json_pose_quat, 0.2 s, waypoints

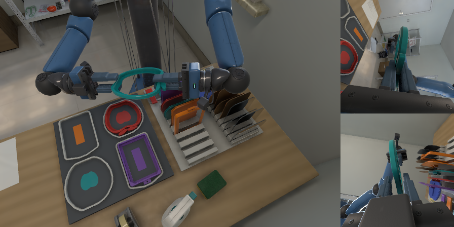R 512 -204 302, 35 93 11, 33 -1 -94, 28. L 558 -80 316, -35 -93 -11, -33 1 94, 13. Base. Camera 901 -142 741, -47 14 -87, 29 96 0
{"right": {"position": [0.512, -0.204, 0.302], "rotation": [0.703, -0.668, 0.012, -0.247], "gripper": 0.028}, "left": {"position": [0.558, -0.080, 0.316], "rotation": [0.667, 0.702, -0.249, -0.013], "gripper": 0.013}, "base": [0.000, 0.000, 0.000]}

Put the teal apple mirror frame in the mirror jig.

{"right": {"position": [0.512, -0.204, 0.301], "rotation": [0.703, -0.667, 0.012, -0.248], "gripper": 0.000}, "left": {"position": [0.558, -0.081, 0.316], "rotation": [0.666, 0.703, -0.248, -0.014], "gripper": 0.000}}
